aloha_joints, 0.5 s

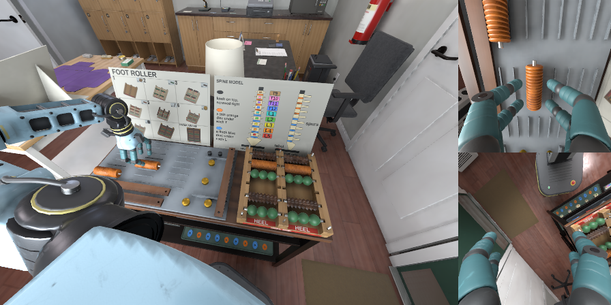R joints 121 84 -91 131 113 -110 -29, 316 -301 263, 0 0 -100, 16 99 0, 112, tips 19 -66 131, 19 66 131, -19 66 131, -19 -66 131. L joints 64 117 -83 113 -85 71 19, 265 544 69, 0 0 -100, 91 41 0, 36, tips 19 26 131, 19 -26 131, -19 -26 131, -19 26 131. Torso joints 613. Base. Head 33 49. Camera 117 43 550, 55 36 -75, 55 -84 0
[1.112, 2.048, -1.445, 1.970, -1.490, 1.233, 0.339, 0.33, 0.019, 0.026, 0.131, 0.019, -0.026, 0.131, -0.019, -0.026, 0.131, -0.019, 0.026, 0.131, 2.119, 1.468, -1.591, 2.294, 1.977, -1.916, -0.514, 1.00, 0.019, -0.066, 0.131, 0.019, 0.066, 0.131, -0.019, 0.066, 0.131, -0.019, -0.066, 0.131, 0.613, 0.000, 0.000, 0.000, 0.579, 0.850]

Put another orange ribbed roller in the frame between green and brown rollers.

[1.101, 1.999, -1.527, 1.957, -1.537, 1.146, 0.373, 0.36, 0.019, 0.028, 0.131, 0.019, -0.028, 0.131, -0.019, -0.029, 0.131, -0.019, 0.029, 0.131, 2.122, 1.466, -1.589, 2.291, 1.981, -1.920, -0.513, 1.00, 0.019, -0.066, 0.131, 0.019, 0.066, 0.131, -0.019, 0.066, 0.131, -0.019, -0.066, 0.131, 0.611, 0.000, 0.000, 0.000, 0.579, 0.850]
